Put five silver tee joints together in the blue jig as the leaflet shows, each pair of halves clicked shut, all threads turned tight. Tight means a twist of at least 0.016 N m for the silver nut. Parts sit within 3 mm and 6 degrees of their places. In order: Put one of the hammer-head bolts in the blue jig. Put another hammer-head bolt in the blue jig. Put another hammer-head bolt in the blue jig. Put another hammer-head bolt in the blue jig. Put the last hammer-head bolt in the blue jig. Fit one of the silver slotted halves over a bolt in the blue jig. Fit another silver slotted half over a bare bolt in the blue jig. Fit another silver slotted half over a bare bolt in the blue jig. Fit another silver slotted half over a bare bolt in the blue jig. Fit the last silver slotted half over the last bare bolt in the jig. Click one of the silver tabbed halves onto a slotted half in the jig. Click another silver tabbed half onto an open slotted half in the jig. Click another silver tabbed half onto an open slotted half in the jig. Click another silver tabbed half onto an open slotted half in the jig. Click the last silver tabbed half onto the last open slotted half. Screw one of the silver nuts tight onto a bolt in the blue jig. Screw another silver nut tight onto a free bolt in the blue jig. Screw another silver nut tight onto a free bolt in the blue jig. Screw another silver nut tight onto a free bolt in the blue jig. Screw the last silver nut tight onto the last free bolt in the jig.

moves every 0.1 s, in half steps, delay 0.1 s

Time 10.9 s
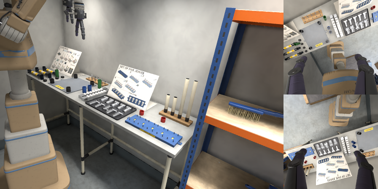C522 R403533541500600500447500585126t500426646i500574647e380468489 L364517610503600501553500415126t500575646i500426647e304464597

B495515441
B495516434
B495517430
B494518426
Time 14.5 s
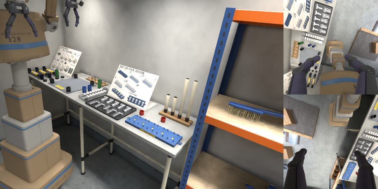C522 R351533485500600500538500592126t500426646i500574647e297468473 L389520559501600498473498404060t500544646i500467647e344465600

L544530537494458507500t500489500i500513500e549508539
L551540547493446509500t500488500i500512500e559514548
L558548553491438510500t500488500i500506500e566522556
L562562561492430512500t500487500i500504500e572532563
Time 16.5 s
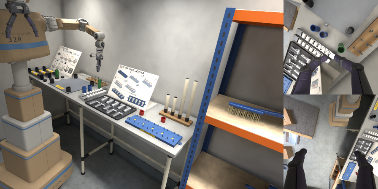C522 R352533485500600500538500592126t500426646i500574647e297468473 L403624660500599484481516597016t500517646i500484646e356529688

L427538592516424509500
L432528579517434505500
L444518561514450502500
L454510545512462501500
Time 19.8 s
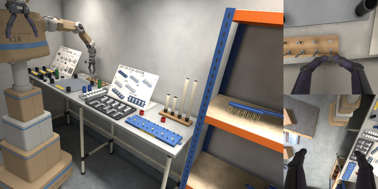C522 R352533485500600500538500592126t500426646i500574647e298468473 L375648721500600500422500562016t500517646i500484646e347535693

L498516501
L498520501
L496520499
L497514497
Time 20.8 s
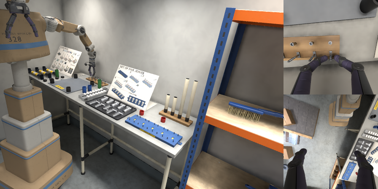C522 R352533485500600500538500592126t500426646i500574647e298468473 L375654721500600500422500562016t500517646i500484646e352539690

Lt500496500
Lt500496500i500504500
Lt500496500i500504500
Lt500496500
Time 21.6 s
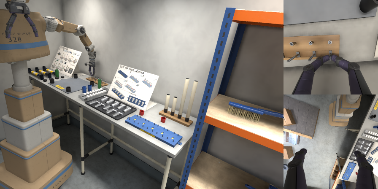C522 R352533485500600500538500592126t500426646i500574647e298468473 L375654721500600500422500562003t500510646i500490647e352540690

hold
Lt500493497i500510495
L497494497
L497492497
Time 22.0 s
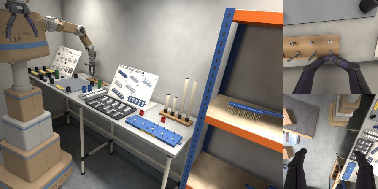C522 R352533485500600500538500592126t500426646i500574647e298468473 L375654721500600500422500562001t500509645i500492646e352539690

Li500510496
hold
hold
L499482498
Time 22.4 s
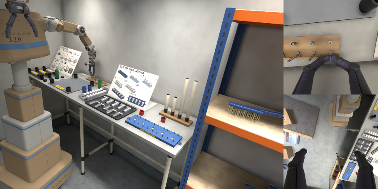C522 R352533485500600500538500592126t500426646i500574647e298468473 L375654721500600500422500562001t500509645i500491646e352539690

L499466498
L501448490
L503438474
L509436444
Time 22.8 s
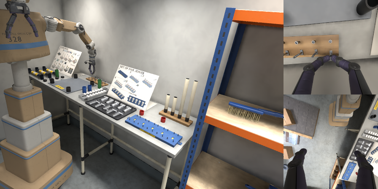C522 R352533485500600500538500592126t500426646i500574647e298468473 L375646720500600500422500562001t500509645i500491646e344533694

L518440420
L524458405499498502500
L529474396
L529486394500498500500
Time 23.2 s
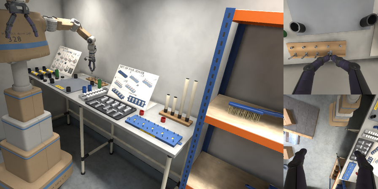C522 R351533485500600500538500592126t500426646i500574647e298468473 L380636703500600500421500562001t500509645i500491646e339530696

L528490392500498500500
L527488393
L527486393
L527484393
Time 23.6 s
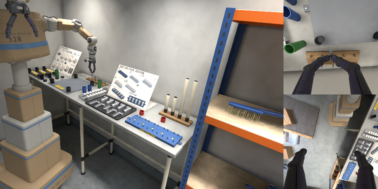C522 R352533485500600500538500592126t500426646i500574647e298468473 L387634680501600501421500561001t500509645i500491646e347531693

L529484396
L531488395
L531492395
L529496394
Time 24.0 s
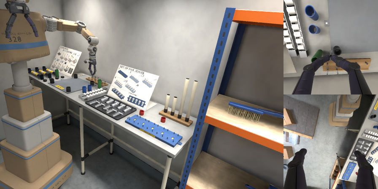C522 R352533485500600500538500592126t500426646i500574647e298468473 L393632657500600500421500561001t500509645i500491646e361534685

L530498392
L532502393e573510425
L532502393
L529502396
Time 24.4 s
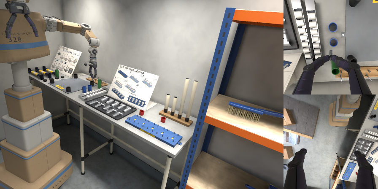C522 R352533485500600500538500592126t500426646i500574647e297468473 L401633634500600500421500561001t500509645i500491646e376536669

L529502396
L529504396
L527504393
L526504399
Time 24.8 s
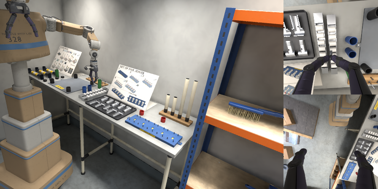C522 R352533485500600500538500592126t500426646i500574647e297468473 L408634611500600500421500561001t500509645i500491646e386540649

L524504405
L519502422499498498500
L513500439
L507500458
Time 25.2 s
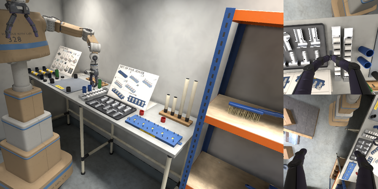C522 R352533485500600500538500592126t500426646i500574647e297468473 L413636593500600500420500560001t500509645i500491646e389542632

L505498474
L501498490
hold
hold
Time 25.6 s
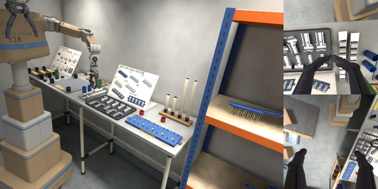C522 R352533485500600500538500592126t500426646i500574647e297468473 L415636588500600500420500560001t500509645i500491646e389542628

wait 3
L496496501
hold
L496498501
L496498501
hold
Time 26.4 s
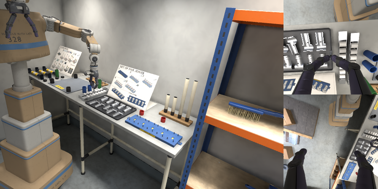C522 R352533485500600500538500592126t500426646i500574647e297468473 L414636588500600499420501560001t500509645i500491646e389542629

hold
B502500499
B505499499
L498496499502500501500 B509498500
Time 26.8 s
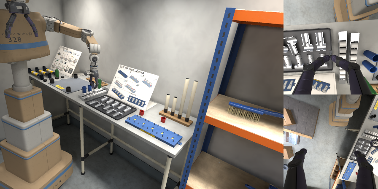C522 R352533485500600500539500592126t500426646i500574647e298468473 L415636587501600499420501560001t500509645i500491646e390542628

B513497500
B516496500
B520495500
B523494500
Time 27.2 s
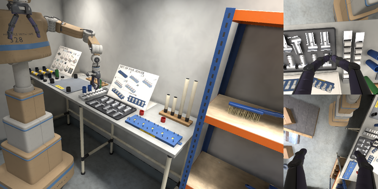C522 R358533481500600500539500592126t500426646i500574647e304468469 L421636583500600500420500560001t500509645i500491646e396542623

B527494500
B529493500
L498498499 B532493500
B534492501
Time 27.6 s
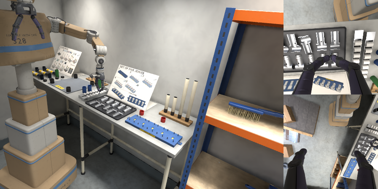C522 R368533473500600500539500592126t500426646i500574647e314468461 L431636576500600500420500560001t500509645i500491646e406542616

B537491501
B539491500
B541491500
B542490500
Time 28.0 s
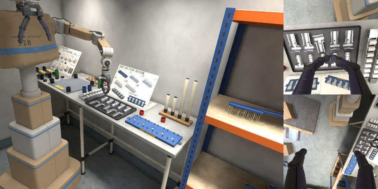C522 R382533463500600500538500592126t500426646i500574647e328468451 L445636566500600500420500560001t500509645i500491646e420542606

B542490500
B544490500
B544490500
B544489500
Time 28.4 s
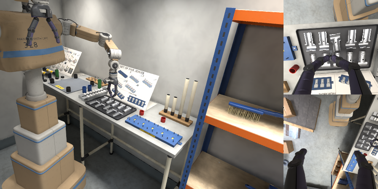C522 R398533452500600500538500592126t500426646i500574647e344468440 L460636555500600500420500560001t500509645i500491646e435542595

B544489500
B542490500
B542490500
B540491500
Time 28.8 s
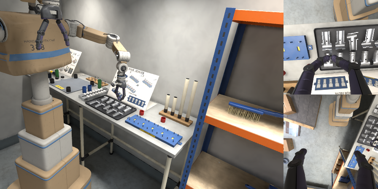C522 R413533441500600500538500592126t500426646i500574647e359468429 L476636543500600500420500560001t500509645i500491646e451542584

B539491500
B537491501
B534492501
B532493500
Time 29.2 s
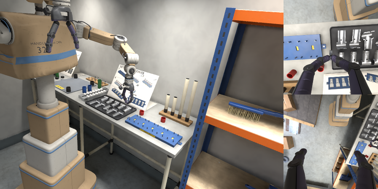C522 R427533431500600500538500592126t500426646i500574647e373468419 L489636534500600500420500560001t500509645i500491646e464542574

B529493500
B527493500
B523495500
B520496500
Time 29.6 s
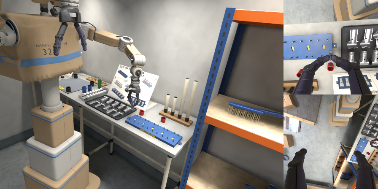C522 R437533424500600500538500592126t500426646i500574647e382468412 L499636527500600500420500560001t500509645i500491646e474542567

B517496500
B512497500
B509498500
B505499500
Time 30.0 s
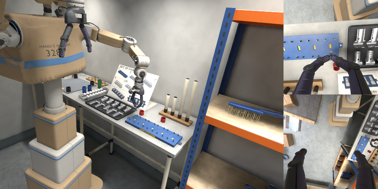C522 R442533421500600500538500592126t500426646i500574647e387468408 L504636523500600500420500560001t500509645i500491646e479542564

hold
hold
L494506500
L494516498
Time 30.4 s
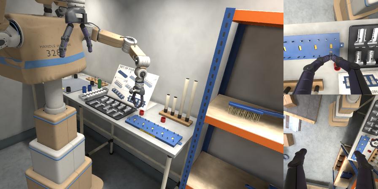C522 R442533421500600500538500592126t500426646i500574647e387468408 L504637523500600500420500560001t500509645i500491646e479543564

L495528496
L495534496
L494538500
L496538501
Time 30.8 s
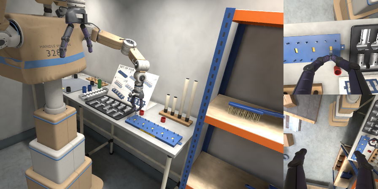C522 R442533420500600500538500592126t500426646i500574647e388468408 L504644523500600500420500560001t500509645i500491646e478547561

L496534501
L496526501
L496514499
L496508499
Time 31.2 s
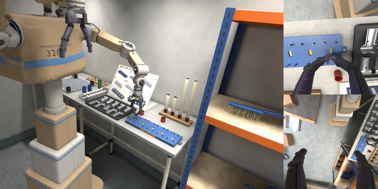C522 R442533421500600500538500592126t500426646i500574647e388468408 L503651523500600500420500560001t500509645i500491646e477551559

hold
hold
hold
L498496501498498499500
L499498502498494499500
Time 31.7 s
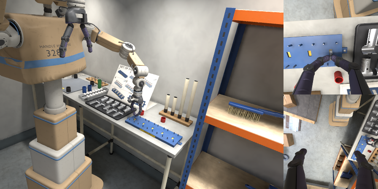C522 R442533421500600500538500592126t500426646i500574647e388468408 L503651523500600500420500560001t500509645i500491646e476552559

hold
L498500499500498500500
L496502499
L496504499
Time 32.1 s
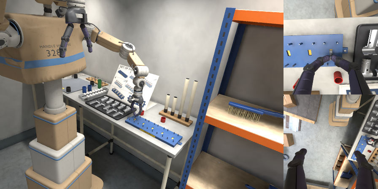C522 R442533421500600500538500592126t500426646i500574647e388468408 L504652523500600500418500558001t500509645i500491646e476552559

L496504499
L498502501
L498500501
hold
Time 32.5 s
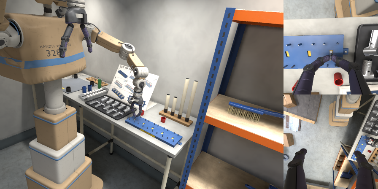C522 R442533420500600500538500592126t500426646i500574647e388468408 L504653523500600500418500558001t500509645i500491646e476553558

Lt500494498i500508497
Lt500497499i500505498
Li500504498
Lt500499499i500502499
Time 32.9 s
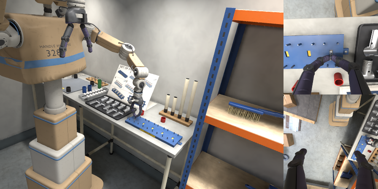C522 R442533420500600500538500592126t500426646i500574647e388468408 L504654523500600500418500558002t500509646i500491646e476553558

Lt500499500i500501500
Lt500502500i500498500
Lt500504500i500496500
Lt500507500i500494500
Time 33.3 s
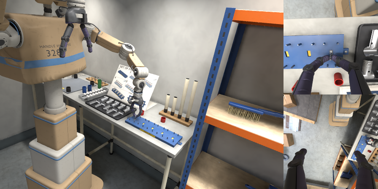C522 R442533420500600500538500592126t500426646i500574647e388468408 L504654523500600500418500558006t500511646i500489646e476553558

hold
hold
Lt500501500
hold
L496492501
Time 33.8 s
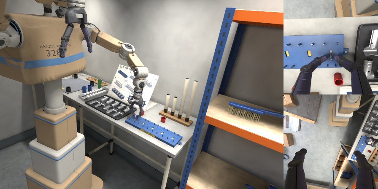C522 R442533420500600500538500592126t500426646i500574647e388468408 L504653523500600500418500558016t500517646i500484647e476553558

L496482501
L498470501
L498460499
L496452499
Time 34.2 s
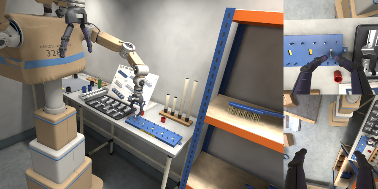C522 R442533421500600500538500592126t500426646i500574647e388468408 L504648523501600499418501558017t500517646i500484647e477550561

L496456501
L498466501
L498478501
hold
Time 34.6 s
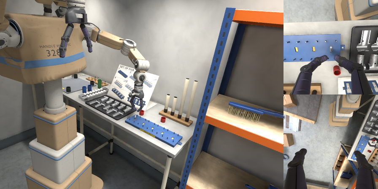C522 R442533421500600500538500592126t500426646i500574647e388468408 L504641523500600499418501558017t500517646i500484647e478546563

L496496499
hold
hold
B498500500
B491502500
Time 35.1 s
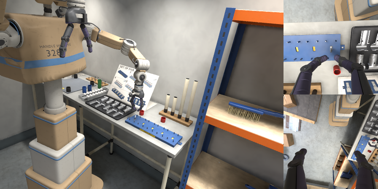C522 R442533421500600500538500592126t500426646i500574647e387468408 L504641523500600500418500558017t500517646i500484647e478546563

B481504500
B471505500
B462507500
B454509500
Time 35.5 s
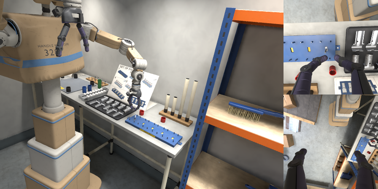C522 R434533426500600500538500592126t500426646i500574647e376468414 L495641528500600500418500558017t500517646i500484647e468546570

B446510499
B440511499
B436512500
B434513500
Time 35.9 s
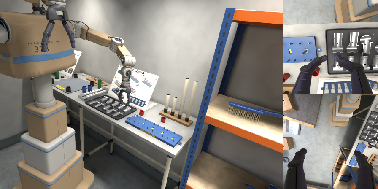C522 R413533439500600500538500592126t500426646i500574647e356468429 L475641541500600500418500558017t500517646i500484647e447546584

B433513500
B434512500
B436512499
B439512499
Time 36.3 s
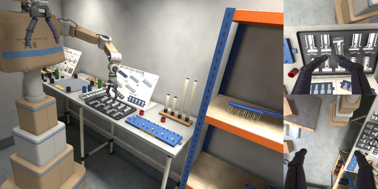C522 R389533455500600500538500592126t500426646i500574647e332468445 L451641557500600500418500558017t500517646i500484647e423546599

B445510500
B452509500
B461508500
B468506500
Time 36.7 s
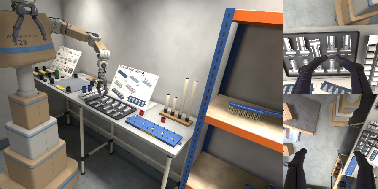C522 R369533468500600500539500592126t500426646i500574647e314468457 L431641570500600499418501558017t500517646i500484647e405546610

B479503500
B489502500
hold
hold
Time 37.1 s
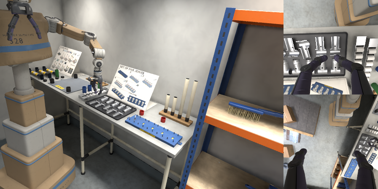C522 R363533472500600500539500592126t500426646i500574647e309468460 L425641574500600499418501558017t500517646i500484647e400546613

hold
hold
L492496506
L486498521500502500500
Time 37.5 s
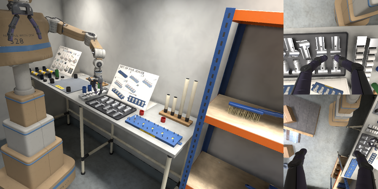C522 R363533472500600500539500592126t500426646i500574647e308468460 L425641574500600500418500558017t500517646i500484647e400546615

L481502540
L475504561500504500500
L468504578500504500500
L463502589500504500500
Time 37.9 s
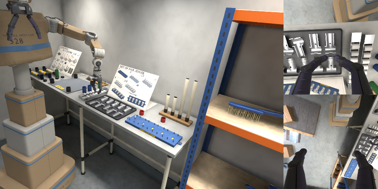C522 R363533472500600500539500592126t500426646i500574647e309468460 L421642584500600500420501560017t500517646i500484647e398547628

L461498595
R496500499 L461496597502502501500
L458494598
L459490596
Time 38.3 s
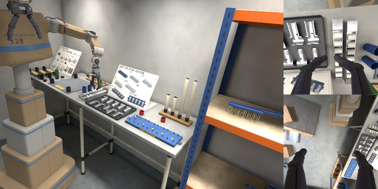C522 R363533472500600500539500592126t500426646i500574647e309468460 L413643605501600500421501561017t500517646i500484647e391545648

L461490595
L461490595
L459490596
L459492595
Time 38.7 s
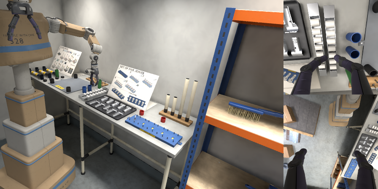C522 R363534472500600500539500592126t500426646i500574647e309468460 L405641626501600500421500561017t500517646i500484647e379540665

L459494595
L460496593500502500500
L459498596500504500500
L463498598
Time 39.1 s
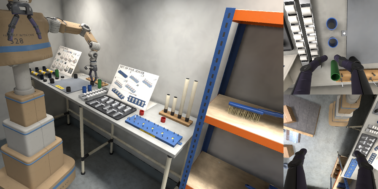C522 R363534472500600500539500592126t500426646i500574647e309468460 L397640647501600500422500562017t500517646i500484647e365534676

L467500597500502500500
L470500600
L475498599500502500500
Re503500505 L479496600e470490512
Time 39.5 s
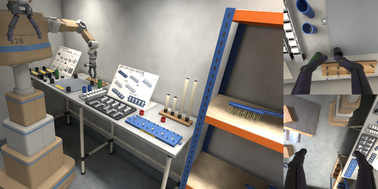C522 R363534472500600500539500592126t500426646i500574647e309468460 L390641669500600500423500563017t500517646i500484647e355529681

L482496603
L484498603
L485498600500498500500
L488502594
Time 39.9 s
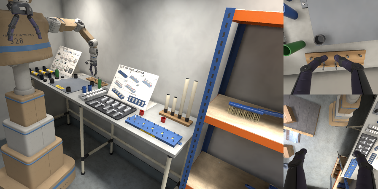C522 R363534472500600500539500592126t500426646i500574647e309468460 L387641691500600500423500564017t500517646i500484647e352528682

L490510589501498498500
L491518570502498499500
L492522552
L494520529
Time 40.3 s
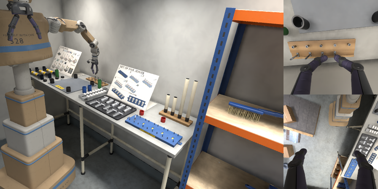C522 R363534472500600500539500592126t500426646i500574647e309468460 L386645709500600500422500563017t500517646i500484647e358533680

L497514512
L498506501
hold
hold
